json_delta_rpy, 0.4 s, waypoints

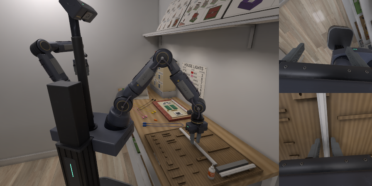R 101 -621 920, 0 0 -100, 58 -81 0, 28. L 322 310 1231, 0 0 -100, 0 -100 0, 110. Base. Camera -693 -589 1471, 89 34 -32, 34 -94 -3

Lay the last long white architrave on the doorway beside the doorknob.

{"right": {"position": {"x": -0.3, "y": 0.2, "z": -4.5}, "rotation": {"roll": 0.0, "pitch": -0.1, "yaw": 0.0}}, "left": {"position": {"x": 0.0, "y": 0.2, "z": 0.0}, "rotation": {"roll": -0.1, "pitch": 0.0, "yaw": 0.0}}, "base": {"forward": 0.1, "left": 0.1, "turn_left": 0.0}}
